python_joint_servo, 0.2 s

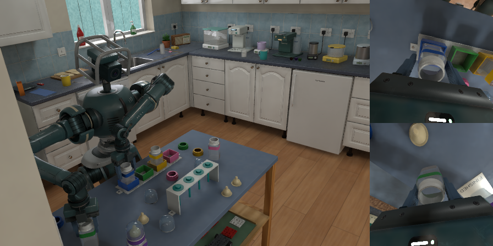R joints 114 73 -121 90 -83 81 -131, 445 -461 72, 0 1 -100, 56 83 1, 55. L joints 121 -17 -112 97 120 -60 100, 281 -140 79, 1 1 -100, -1 100 1, 72. Torso joints 374. Base. Camera 1285 -835 867, -61 67 -42, 76 65 -6
right.servo_j([1.983, 1.273, -2.117, 1.576, -1.444, 1.417, -2.281])
right.gripper.move(0.055)
left.servo_j([2.107, -0.294, -1.953, 1.687, 2.091, -1.041, 1.740])
left.gripper.move(0.072)
torso.move(0.374)
base.move(0.000, 0.000, 0.000)

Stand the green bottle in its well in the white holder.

right.gripper.move(0.052)
left.servo_j([2.115, -0.287, -1.941, 1.687, 2.098, -1.053, 1.736])
